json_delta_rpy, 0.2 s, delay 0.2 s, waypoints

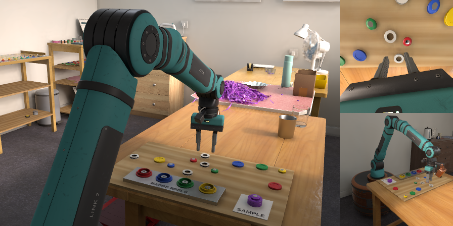R 861 -182 54, 0 0 -100, 0 100 0, 42. Camera -244 -292 508, 94 21 -29, 22 -97 3

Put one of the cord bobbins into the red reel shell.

{"arm": {"position": {"x": 21.5, "y": 3.4, "z": -16.5}, "rotation": {"roll": 0.1, "pitch": -0.2, "yaw": 0.1}}}
